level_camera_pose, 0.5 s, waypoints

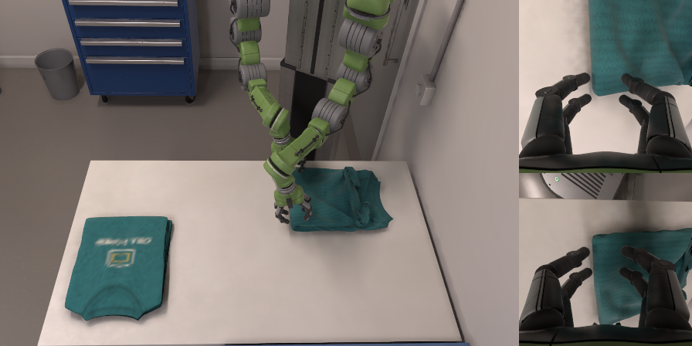R 150 1277 1157, 27 96 2, 96 -27 3, 44, tips 18 -30 147, 18 30 147, -18 30 147, -18 -30 147. L 157 1278 946, 27 96 2, 96 -27 5, 44, tips 19 30 147, 18 -30 147, -18 -30 147, -18 30 147. Base. Camera 1336, 2 75 66, 100 -3 0
R538819539527596502596473503044t500500500i500500500m500500500r500500500 L539819486527596502596473505044t500500500i500500500m500500500r500500500 B500500500

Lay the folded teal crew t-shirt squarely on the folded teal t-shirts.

R539827539522597501597478501044 L540827486522597501597478506044
